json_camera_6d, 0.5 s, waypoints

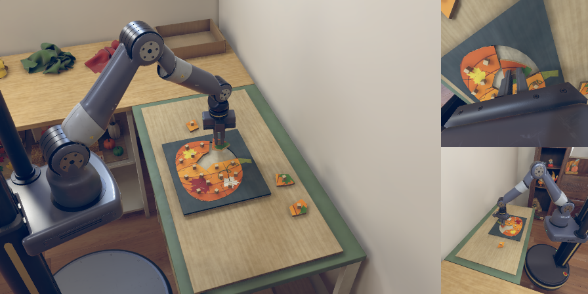R -5 -23 1557, 1 74 67, 100 -7 6, 11. Base. Camera 1915, 0 -74 -67
{"arm": {"position": [-0.005, -0.023, 1.557], "rotation": [-0.093, -0.670, 0.737, 0.996, -0.068, 0.064], "gripper": 0.011}, "base": [0.000, 0.000, 0.000]}

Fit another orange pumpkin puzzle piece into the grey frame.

{"arm": {"position": [-0.016, -0.020, 1.590], "rotation": [-0.111, -0.668, 0.736, 0.994, -0.079, 0.077], "gripper": 0.000}, "base": [0.000, 0.000, 0.000]}
